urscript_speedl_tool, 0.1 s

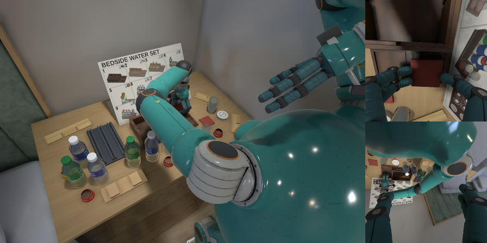R 208 250 325, -62 78 9, -46 -28 -84, 126, tips 0 -75 146, 12 74 147, -12 74 147. L 47 735 747, 0 100 0, -55 0 84, 50, tips 0 34 133, 12 -33 133, -12 -33 133. Base. Camera 775, 6 75 66, 100 -9 0

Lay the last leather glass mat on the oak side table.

speedl(in_tool([0.000, 0.000, 0.000, 0.00, 0.00, 0.00]), a=5) # right
rq_move(0) # right
set_thumb([0.000, 0.000, 0.000]) # right
set_index([0.000, 0.000, 0.000]) # right
set_middle([0.000, 0.000, 0.000]) # right
speedl(in_tool([-0.186, -0.061, 0.001, 0.00, 0.00, 0.00]), a=5) # left
rq_move(184) # left
set_thumb([0.000, 0.000, 0.000]) # left
set_index([0.000, 0.000, 0.000]) # left
set_middle([0.000, 0.000, 0.000]) # left
set_base([0.000, 0.000, 0.00])
